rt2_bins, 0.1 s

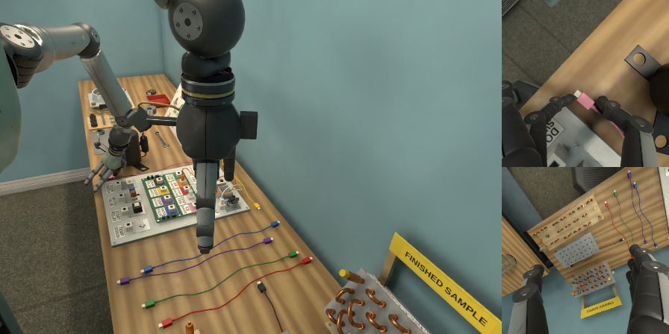R 539 -149 522, 0 0 -100, 0 100 0, 126, tips 0 -75 145, 23 74 147, 0 74 147, -23 74 147. L 55 647 18, -37 18 -91, 46 89 -1, 34, tips 0 27 144, 23 -102 129, 0 -25 146, -23 -103 129. Base. Camera 574 -517 807, 4 85 -53, 100 -2 5

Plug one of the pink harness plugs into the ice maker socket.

0 128 128 128 128 128 128 0 128 128 128 128 128 128 128 128 128 128 128 128 128 128 128 128 128 128 179 128 128 128 128 128 128 128 128 128 128 128 128 128 128 128
